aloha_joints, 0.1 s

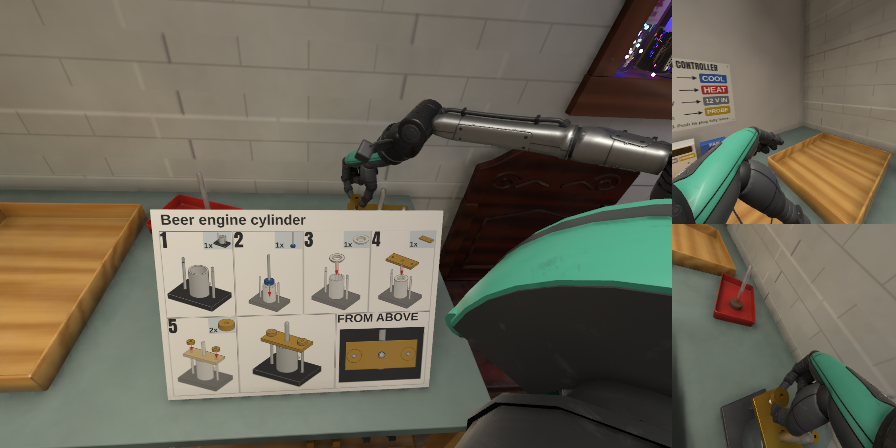R joints 63 94 -68 105 79 -44 17, 472 -466 159, -2 0 -100, 100 -1 -2, 11, tips 15 28 124, 15 65 125, 6 45 63, -10 43 56, -22 41 51. L joints -9 10 12 137 20 -50 36, 485 249 204, 61 -41 -67, -78 -48 -41, 96, tips 15 12 123, 21 -106 124, 4 -106 125, -13 -107 122, -28 -104 102. Torso joints 273. Base. Head -41 37. Camera 107 -57 555, 54 -53 -66, -65 -75 6
[-0.164, 0.171, 0.213, 2.384, 0.344, -0.872, 0.623, 1.00, 0.015, 0.012, 0.123, 0.021, -0.106, 0.124, 0.004, -0.106, 0.125, -0.013, -0.107, 0.122, -0.028, -0.104, 0.102, 1.097, 1.640, -1.189, 1.833, 1.377, -0.774, 0.299, 0.12, 0.015, 0.028, 0.124, 0.015, 0.065, 0.125, 0.006, 0.045, 0.063, -0.010, 0.043, 0.056, -0.022, 0.041, 0.051, 0.273, 0.000, 0.000, 0.000, -0.717, 0.644]

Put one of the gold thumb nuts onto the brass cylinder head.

[-0.164, 0.171, 0.213, 2.384, 0.344, -0.872, 0.623, 1.00, 0.015, 0.012, 0.123, 0.021, -0.106, 0.124, 0.004, -0.106, 0.125, -0.013, -0.107, 0.122, -0.028, -0.104, 0.102, 1.092, 1.634, -1.192, 1.825, 1.375, -0.766, 0.297, 0.00, 0.016, 0.038, 0.122, 0.017, 0.055, 0.123, 0.006, 0.045, 0.063, -0.010, 0.042, 0.057, -0.021, 0.041, 0.051, 0.273, 0.000, 0.000, 0.000, -0.717, 0.644]
